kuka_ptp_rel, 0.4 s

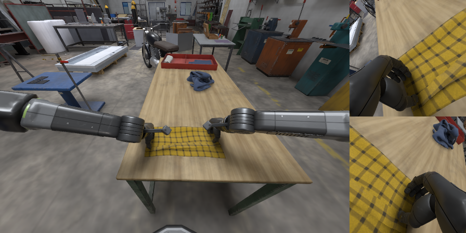R joints 118 49 -120 116 58 -55 74, 522 -187 818, -2 0 -100, 99 11 -2, 41, tips 15 19 124, 21 75 125, 4 75 126, -12 76 122, -28 77 109. L joints 121 33 -122 120 56 -63 99, 494 108 818, -2 0 -100, -100 0 2, 41, tips 15 -18 125, 21 -75 126, 4 -75 126, -13 -76 122, -28 -77 109. Torso joints 181. Base. Camera 167 -1 1269, 74 -1 -67, -1 -100 0

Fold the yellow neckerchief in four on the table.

R: PTP_REL {A1 -0.66, A2 -0.07, A3 -0.07, A4 -0.25, A5 -0.69, A6 0.28, A7 0.26}
R: GRIP(41.2)
L: PTP_REL {A1 -0.60, A2 0.00, A3 -0.17, A4 -0.10, A5 -0.72, A6 0.09, A7 0.28}
L: GRIP(42.1)
